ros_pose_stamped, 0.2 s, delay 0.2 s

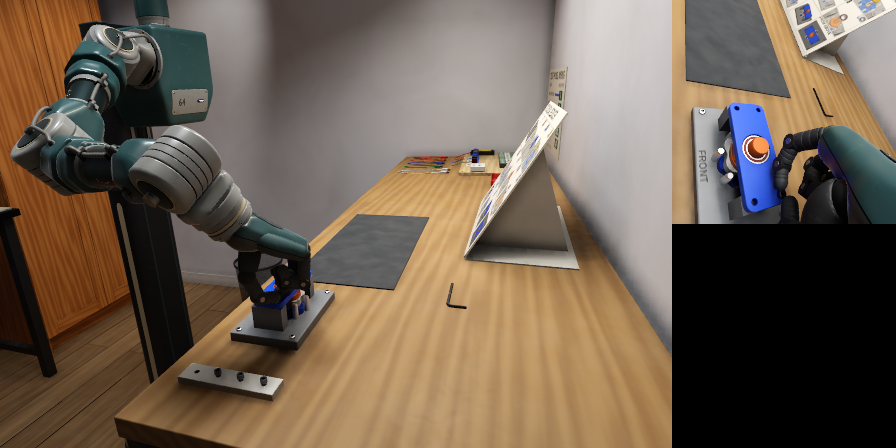R 568 -444 54, 0 0 -100, 62 78 0, 0, tips 10 38 106, 25 52 108, 7 45 70, -10 42 62, -22 41 56. Base. Camera 832 -896 318, -35 89 -30, 94 35 -6
pose: {position: {x: 0.5679, y: -0.4436, z: 0.0536}, orientation: {x: -0.329, y: -0.944, z: -0.001, w: 0.000}}
gripper: {position: 0.0000}
thumb: {thumb_x: 0.0103, thumb_y: 0.0376, thumb_z: 0.1058}
index: {index_x: 0.0251, index_y: 0.0517, index_z: 0.1076}
middle: {middle_x: 0.0067, middle_y: 0.0446, middle_z: 0.0704}
ring: {ring_x: -0.0100, ring_y: 0.0419, ring_z: 0.0623}
little: {little_x: -0.0222, little_y: 0.0409, little_z: 0.0563}
base: {forward: 0.0000, left: 0.0000, turn_left: 0.000}

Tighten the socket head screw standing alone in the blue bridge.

pose: {position: {x: 0.5679, y: -0.4437, z: 0.0536}, orientation: {x: -0.329, y: -0.944, z: -0.001, w: 0.000}}
thumb: {thumb_x: 0.0153, thumb_y: 0.0416, thumb_z: 0.1048}
index: {index_x: 0.0213, index_y: 0.0467, index_z: 0.1049}
middle: {middle_x: 0.0066, middle_y: 0.0446, middle_z: 0.0698}
ring: {ring_x: -0.0100, ring_y: 0.0418, ring_z: 0.0617}
little: {little_x: -0.0220, little_y: 0.0409, little_z: 0.0564}
base: {forward: -0.0001, left: -0.0002, turn_left: 0.000}
